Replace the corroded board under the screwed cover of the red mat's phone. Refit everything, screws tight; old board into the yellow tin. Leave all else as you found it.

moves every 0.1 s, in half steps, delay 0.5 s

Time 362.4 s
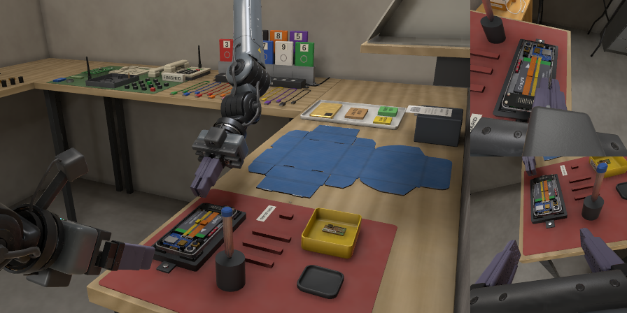C521 R457580376536557574590501456090e373504347 L479590435461547421411500545004e504497539

hold
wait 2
L501502499
L501504499
L500506500
hold
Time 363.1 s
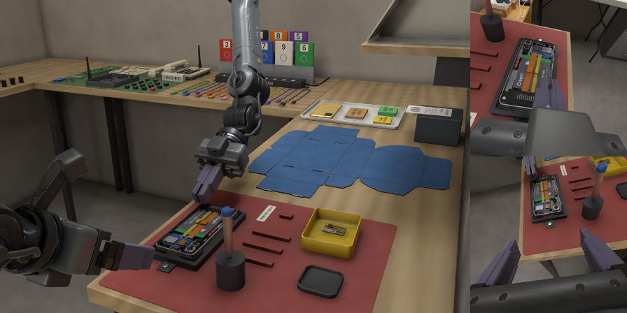C521 R457580376536557574590501456090e373504347 L478593435460544420411500545004e503500537

L500502500
hold
hold
hold
L501502501
hold
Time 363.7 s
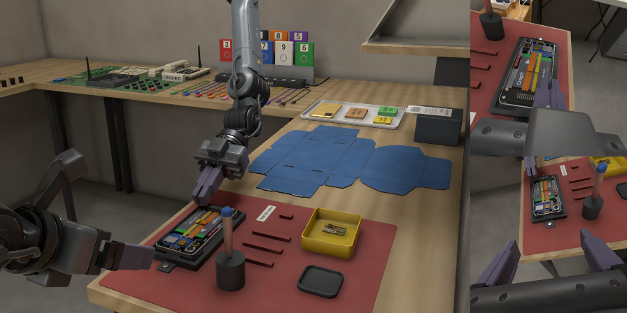C521 R457580376536557574590501456090e373504347 L479594435460544420411500545004e503500536

L500502500
hold
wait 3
L499502501
hold
hold
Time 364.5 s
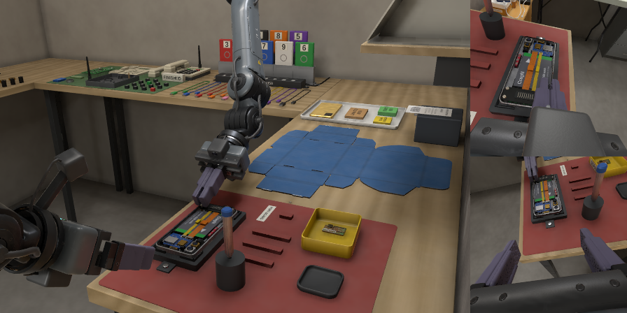C521 R457580376536557574590501456090e373504347 L479595435460544420411500545004e503500536

hold
hold
hold
hold
hold
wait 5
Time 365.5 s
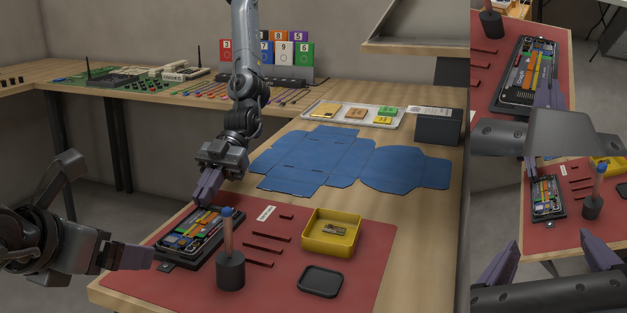C521 R457580376536557574590501456090e373504347 L479595435460544420411500545004e503500536

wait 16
L501500499
hold
L501498499499498499500
hold
L500500503500500500500
hold
hold
hold
hold
hold
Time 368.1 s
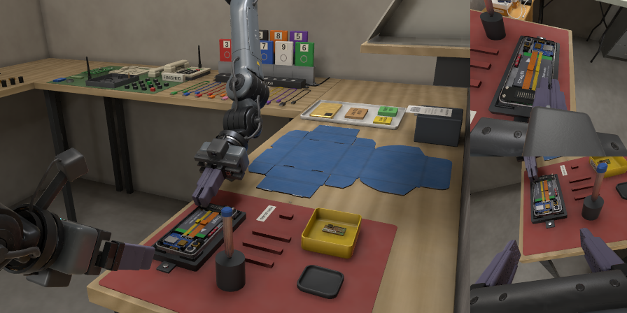C521 R457580376536557574590501456090e373504347 L479595435460544419410500544004e502501536

L497500500
hold
L499500499
hold
hold
L501498499
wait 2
